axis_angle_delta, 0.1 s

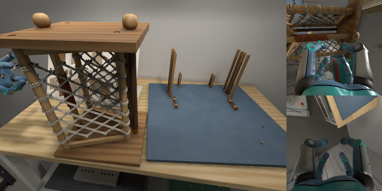R 359 -251 401, 35 3 -94, 72 -65 25, 45, tips 0 -29 123, 29 0 123, 0 29 123, -29 0 123. L 226 509 228, 51 -84 21, 53 49 69, 48, tips 0 30 123, 31 0 123, 0 -31 123, -31 0 123. Base. Head 37 34. Camera 146 53 380, 66 50 -56, 60 -80 0

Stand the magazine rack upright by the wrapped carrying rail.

right gripper: 4.5; thumb: 0.0 0.0 0.0; index: 0.1 0.0 0.0; middle: 0.0 0.0 0.0; ring: 0.0 0.0 0.0
left position: 0.5 -0.5 0.3; rotation: 0.79 0.61 0.00 1.5; gripper: 4.8; thumb: 0.0 0.0 0.0; index: 0.0 0.0 0.0; middle: 0.0 0.0 0.0; ring: 0.0 0.0 0.0
base: 0.0 0.0 0.0
